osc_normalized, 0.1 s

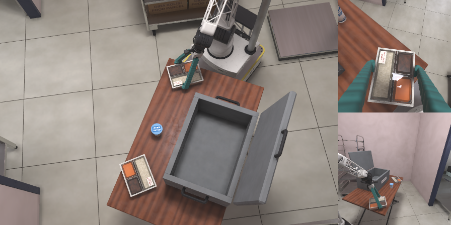R 510 -31 799, 28 -21 -94, -61 -79 0, 170. Camera 1314 634 2920, -24 -25 -94, -61 79 -5

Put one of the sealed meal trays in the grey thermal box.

[0.010, 0.012, 0.117, 0.000, 0.000, 0.000, -0.60]
